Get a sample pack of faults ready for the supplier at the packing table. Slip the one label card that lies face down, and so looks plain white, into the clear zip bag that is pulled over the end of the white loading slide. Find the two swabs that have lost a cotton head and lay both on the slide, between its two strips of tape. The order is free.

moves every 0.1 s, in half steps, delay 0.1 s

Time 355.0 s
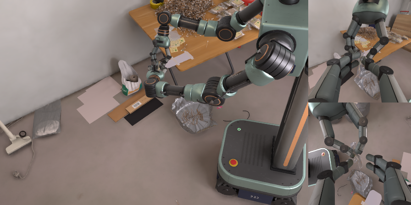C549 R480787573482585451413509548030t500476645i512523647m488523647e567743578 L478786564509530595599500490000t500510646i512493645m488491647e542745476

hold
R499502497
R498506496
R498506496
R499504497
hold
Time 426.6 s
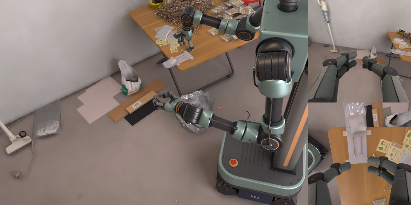C549 R517807627488599508450488586042t500470631i512529634m488529634e598760597 L480778502436531571574501567013t500516645i512485646m488486647e592768434

R547456467520500530500t500473509i500526506m500526506
R539470472517500526500t500472503i500525503m500525503
R527482481514500520500t500483501m500516501
R520490486508500514500t500491500i500509500m500509500
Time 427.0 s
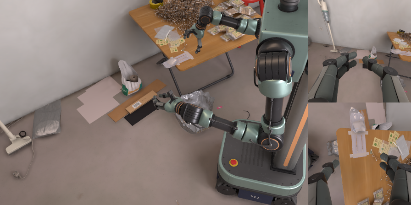C549 R526797621467592521455465582108t500437646i512562647m488562647e622762597 L480778501436531571574501567013t500516645i512485646m488486647e592768434

R512494491504500509500t500495499i500506499m500506499
R505496496
Rm500503500
Rt500499500
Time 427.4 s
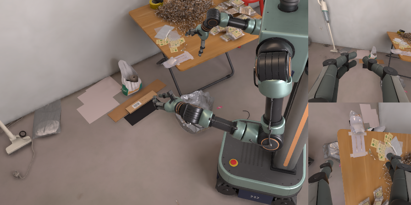C549 R529796619460588525458458581126t500426645i512573647m488573646e629762596 L480778502436531570574501567013t500516645i512485646m488486647e592768434

hold
hold
hold
hold
